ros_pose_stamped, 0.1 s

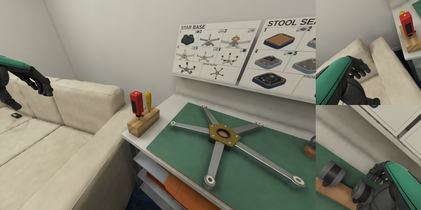R 413 -740 106, -5 6 -100, 81 -59 -7, 64, tips 15 7 124, 21 86 125, 4 87 125, -12 87 122, -28 88 109. L 461 364 283, -1 0 -100, -98 20 1, 62, tips 15 -8 124, 21 -85 126, 4 -85 125, -12 -86 122, -27 -88 109. Base. Head 0 20. Camera 193 0 432, 84 0 -54, 0 -100 0
right_pose: {position: {x: 0.4131, y: -0.7400, z: 0.1063}, orientation: {x: -0.891, y: -0.452, z: 0.009, w: 0.036}}
right_gripper: {position: 0.0643}
right_thumb: {thumb_x: 0.0152, thumb_y: 0.0074, thumb_z: 0.1243}
right_index: {index_x: 0.0207, index_y: 0.0864, index_z: 0.1253}
right_middle: {middle_x: 0.0041, middle_y: 0.0868, middle_z: 0.1251}
right_ring: {ring_x: -0.0124, ring_y: 0.0871, ring_z: 0.1218}
right_little: {little_x: -0.0277, little_y: 0.0883, little_z: 0.1092}
left_pose: {position: {x: 0.4611, y: 0.3643, z: 0.2832}, orientation: {x: 0.632, y: -0.775, z: -0.001, w: 0.005}}
left_gripper: {position: 0.0619}
left_thumb: {thumb_x: 0.0151, thumb_y: -0.0082, thumb_z: 0.1244}
left_index: {index_x: 0.0211, index_y: -0.0853, index_z: 0.1255}
left_middle: {middle_x: 0.0039, middle_y: -0.0849, middle_z: 0.1253}
left_ring: {ring_x: -0.0120, ring_y: -0.0855, ring_z: 0.1217}
left_little: {little_x: -0.0275, little_y: -0.0879, little_z: 0.1091}
base: {forward: 0.0000, left: 0.0000, turn_left: 0.000}
head: {pan: 0.001, tilt: 0.352}

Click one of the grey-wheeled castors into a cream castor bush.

right_pose: {position: {x: 0.4133, y: -0.7410, z: 0.0919}, orientation: {x: -0.891, y: -0.452, z: 0.008, w: 0.038}}
right_gripper: {position: 0.0645}
right_thumb: {thumb_x: 0.0145, thumb_y: 0.0072, thumb_z: 0.1243}
right_index: {index_x: 0.0208, index_y: 0.0862, index_z: 0.1253}
right_middle: {middle_x: 0.0041, middle_y: 0.0866, middle_z: 0.1251}
right_ring: {ring_x: -0.0124, ring_y: 0.0869, ring_z: 0.1218}
right_little: {little_x: -0.0276, little_y: 0.0889, little_z: 0.1096}
left_pose: {position: {x: 0.4613, y: 0.3644, z: 0.2831}, orientation: {x: 0.632, y: -0.775, z: -0.001, w: 0.005}}
left_gripper: {position: 0.0616}
left_thumb: {thumb_x: 0.0146, thumb_y: -0.0077, thumb_z: 0.1244}
left_index: {index_x: 0.0211, index_y: -0.0850, index_z: 0.1256}
left_middle: {middle_x: 0.0039, middle_y: -0.0848, middle_z: 0.1253}
left_ring: {ring_x: -0.0120, ring_y: -0.0857, ring_z: 0.1217}
left_little: {little_x: -0.0274, little_y: -0.0872, little_z: 0.1092}
